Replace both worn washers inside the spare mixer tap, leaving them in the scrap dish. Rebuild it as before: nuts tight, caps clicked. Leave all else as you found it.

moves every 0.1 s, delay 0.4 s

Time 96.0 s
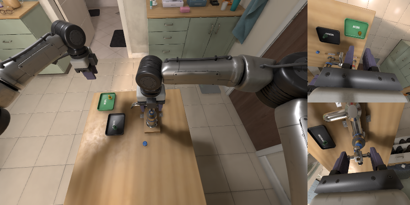C557 R495602313500600500600500506057e574547296 L428595352500600500493500600026e393558278

R500505500
R500505500
R500506500
R500506500
R500506500
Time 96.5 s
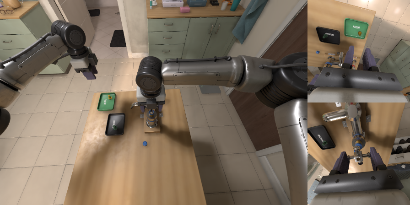C557 R495603313500600500600500506057e574547296 L428595352500600500493500600026e393558278

R500506500500500501500
R500506500
R500506500
R500506500
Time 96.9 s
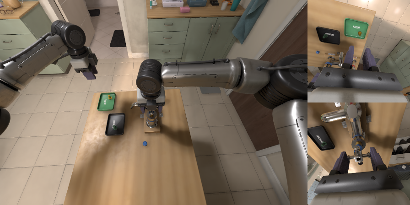C557 R495605313500600500600500506057e574549296 L428595352500600500493500600026e393558278

R500506500
R500506500
R500505500
R500503500
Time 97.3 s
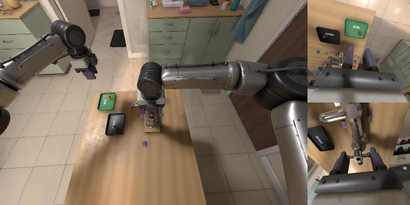C557 R495608313499600500600501506057e575550296 L428595352500600500493500600026e393558278

R500501500500500500511
hold
hold
hold
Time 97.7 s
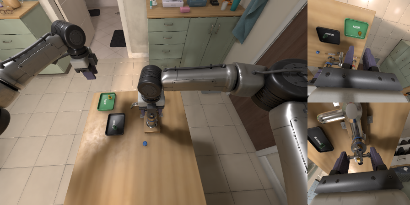C557 R495610313500600500600500506057e575551297 L428595352500600500493500600026e393558278

hold
hold
hold
hold
R500487500
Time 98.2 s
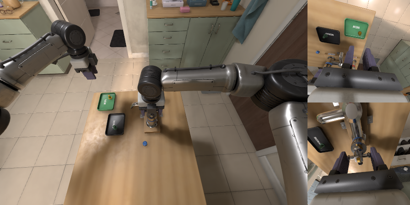C557 R495610313500600500600500506067e575552297 L428595352500600500493500600026e393558278

R499476498e500484497
R495473485e498479496
R490482468500500499468
R484496451
R481511444500499500500
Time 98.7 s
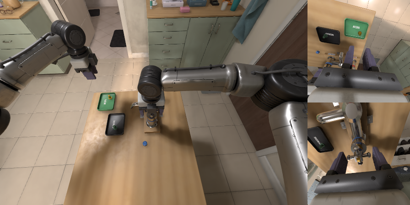C557 R495607313499600500600501506068e575549296 L428595352500600500493500600026e393558278

R485533455
R491552471
R496561486e488532507
R499558495e490530505
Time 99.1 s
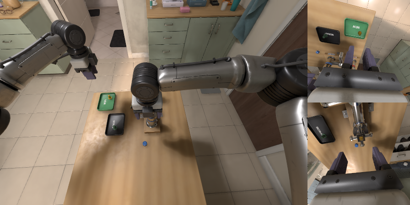C557 R491602299500600500600500506066e570544296 L428594352500600500493500600026e393558278

R500547500
R500534500
R500517500
hold
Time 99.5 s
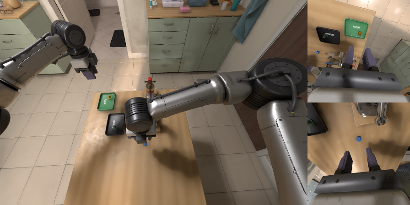C557 R487622288500600500600500506036e565555299 L428594352500600500493500600026e393558278

R500500501
hold
hold
hold
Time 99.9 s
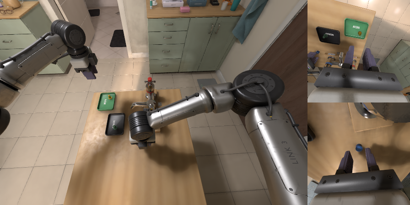C557 R487634288500600500600500506036e564561299 L428594352500600500493500600026e393558278

R501509500
R501519500
R501522500
R500518499
R500510500
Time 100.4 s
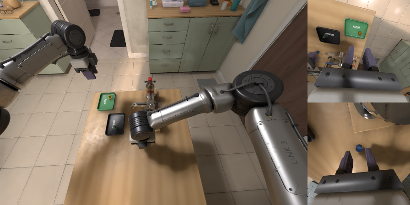C557 R487634288500600500600500506036e564562299 L428594352500600500493500600026e393558278

hold
hold
R500500500500500500464
hold
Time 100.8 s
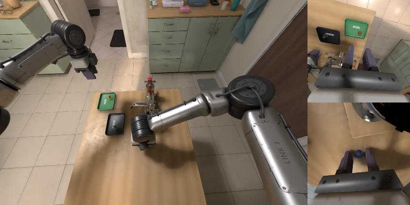C557 R487642288500600500600500506036e563567299 L428594352500600500493500600026e393558278

hold
hold
hold
hold
hold
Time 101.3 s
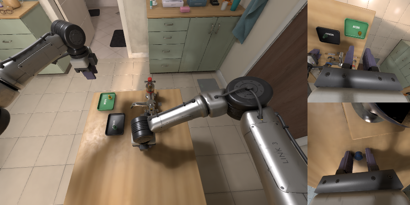C557 R487643288500600500600500506027e563567299 L428594352500600500493500600026e393558278

hold
R500487500
R500472500
R500454501e504468498
R500443501
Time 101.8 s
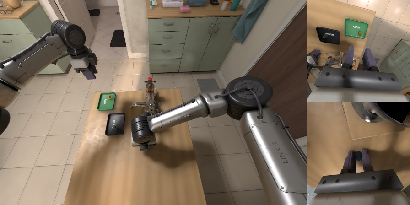C557 R487643288500600500600500506020e563567299 L428594352500600500493500600026e393558278

R500434502
R501434505
R506441518
R511452534
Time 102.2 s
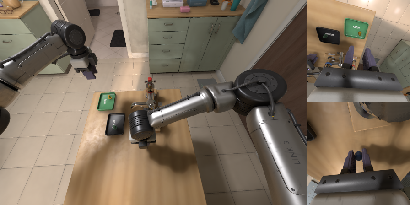C557 R487626288500600500600500506020e565556299 L428594352500600500493500600026e393558278

R515471548e515490496
R516490553500499500500e514499498
R514505543
R510512529
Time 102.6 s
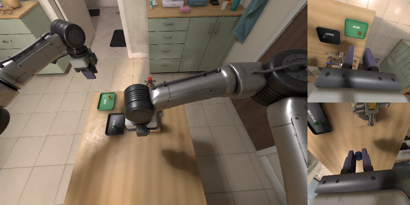C557 R489601295500600500600500507020e571544296 L428594352500600500493500600026e393558278

R504510514
hold
hold
hold
